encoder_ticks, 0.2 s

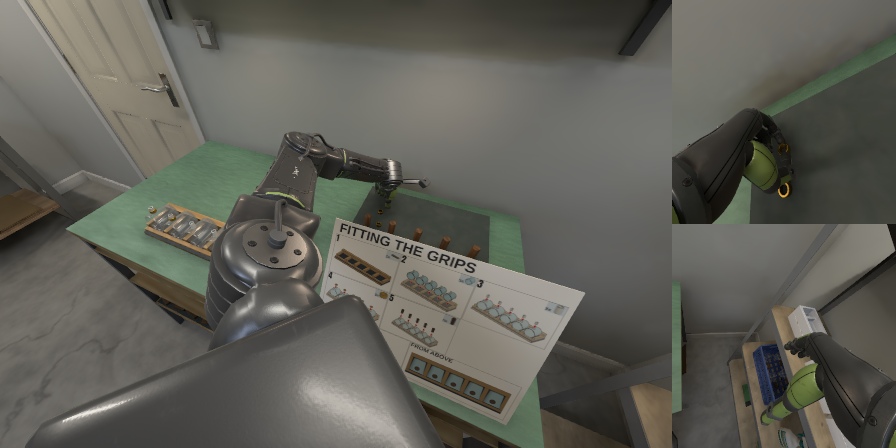R joints 124 40 -81 88 -93 97 -132, 507 -189 505, 0 0 -100, 100 0 0, 96, tips 15 -12 123, 21 106 124, 4 106 125, -13 107 122, -28 104 102. L joints 66 68 -94 65 52 -45 76, 503 618 19, 1 0 -100, -58 -81 0, 5, tips 18 -32 106, 18 -61 108, 6 -44 65, -10 -40 58, -21 -41 53. Torso joints 445. Base. Head 66 46. Camera 56 76 615, 28 63 -72, 91 -41 0
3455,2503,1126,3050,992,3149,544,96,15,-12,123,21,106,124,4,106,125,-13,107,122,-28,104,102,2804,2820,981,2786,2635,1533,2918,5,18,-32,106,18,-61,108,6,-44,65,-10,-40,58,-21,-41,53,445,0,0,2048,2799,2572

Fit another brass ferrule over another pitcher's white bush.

3455,2504,1127,3052,992,3149,544,96,15,-12,123,21,106,124,4,106,125,-13,107,122,-28,104,102,2848,2861,1007,2847,2646,1468,2881,0,18,-36,105,19,-54,106,6,-44,64,-10,-41,57,-21,-41,52,445,0,0,2048,2798,2572
